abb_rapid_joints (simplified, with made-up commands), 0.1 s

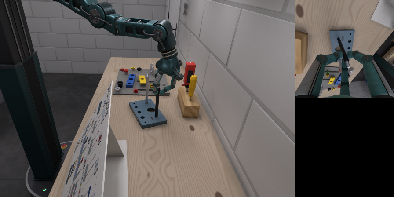R joints 28 61 30 8 -69 160, 591 -275 158, -27 5 -96, -95 17 28, 12, tips 0 -14 153, 13 8 153, -12 7 152. Torso joints 791. Base. Camera 499 -1008 547, 6 86 -51, 100 -4 4
MoveAbsJ [28.5,60.7,30.4,8.1,-68.8,160.1], v10, fine, tool0;
g_MoveTo 12.2;
Set_thumb [0.0,-14.3,153.2];
Set_index [13.1,7.6,153.3];
Set_middle [-11.9,6.9,152.3];
Set_torso [791.1];
Set_base [0.0,0.0,0.0];

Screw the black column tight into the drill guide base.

MoveAbsJ [28.5,61.5,28.7,15.0,-72.0,140.2], v300, fine, tool0;
g_MoveTo 16.6;
Set_thumb [0.0,-17.8,152.1];
Set_index [15.6,9.1,152.3];
Set_middle [-15.0,8.4,151.8];
Set_base [0.2,0.0,0.0];
